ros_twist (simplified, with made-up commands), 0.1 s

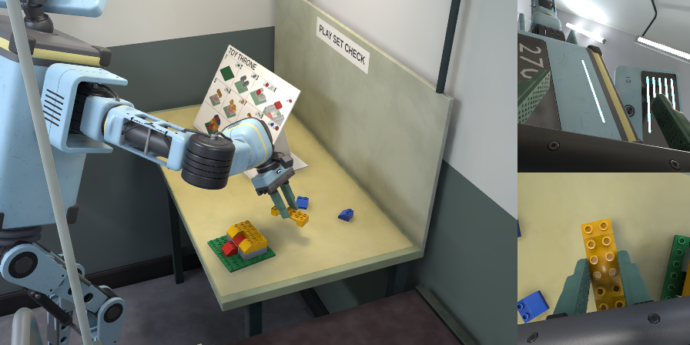R 384 -572 72, 6 -52 -85, -99 -12 1, 30. L 233 109 240, -4 -82 57, 63 42 65, 110. Base. Camera -590 -1353 987, 62 57 -54, 67 -74 0

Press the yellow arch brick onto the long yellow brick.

right_twist: {linear: {x: -0.210, y: 0.063, z: 0.080}, angular: {x: 0.00, y: -0.01, z: -0.87}}
right_gripper: {position: 0.000}
left_twist: {linear: {x: 0.000, y: 0.000, z: 0.000}, angular: {x: 0.00, y: 0.00, z: 0.00}}
left_gripper: {position: 0.110}
cmd_vel: {linear: {x: 0.000, y: 0.000}, angular: {z: 0.00}}
